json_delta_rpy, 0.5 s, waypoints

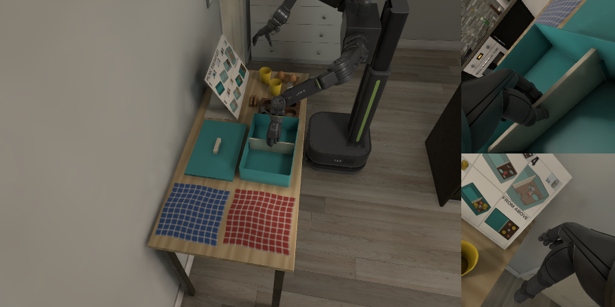R 565 58 189, 0 0 -100, 100 0 0, 81, tips 13 -10 103, 18 89 104, 3 90 105, -11 90 102, -24 88 86. L 436 701 64, -1 4 -100, -12 -99 -3, 3, tips 12 -29 105, 18 -46 105, 6 -44 105, -9 -36 47, -18 -35 43. Base. Camera 342 1705 1229, 18 -61 -77, -98 -20 -7

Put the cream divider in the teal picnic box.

{"right": {"position": {"x": 0.5, "y": 0.3, "z": -0.2}, "rotation": {"roll": -0.1, "pitch": 0.0, "yaw": 0.0}}, "left": {"position": {"x": -0.2, "y": -0.1, "z": 0.2}, "rotation": {"roll": 0.0, "pitch": 0.1, "yaw": 0.0}, "grip": 0.24, "thumb": {"thumb_x": -0.1, "thumb_y": 8.6, "thumb_z": -1.1}, "index": {"index_x": -0.9, "index_y": -10.9, "index_z": -0.2}, "middle": {"middle_x": -2.1, "middle_y": -12.3, "middle_z": 0.0}, "ring": {"ring_x": 0.0, "ring_y": 0.0, "ring_z": 2.0}, "little": {"little_x": 0.0, "little_y": 0.0, "little_z": 2.0}}, "base": {"forward": -0.1, "left": 0.1, "turn_left": 0.0}}
